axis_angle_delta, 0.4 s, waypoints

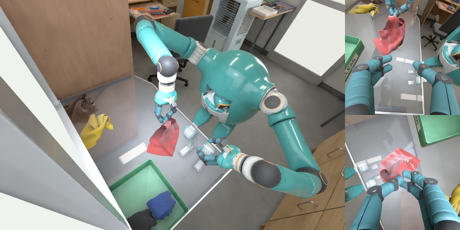R 490 -52 1005, 14 21 -97, 94 -33 6, 0, tips 0 -5 144, 12 6 146, -12 -1 145. L 458 152 1011, -13 -77 -62, -98 0 20, 44, tips 0 31 146, 12 -30 146, -12 -30 146. Base. Camera 814 227 1574, -50 -38 -78, -71 69 12

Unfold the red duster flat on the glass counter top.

right position: -0.3 -0.4 5.1; rotation: 0.74 -0.67 -0.04 5.3; thumb: 0.0 2.0 -1.1; index: 0.0 -1.7 -0.8; middle: 0.0 -1.2 -0.7
left position: 0.0 0.0 0.0; gripper: 4.4; thumb: 0.0 0.0 0.0; index: 0.0 0.0 0.0; middle: 0.0 0.0 0.0
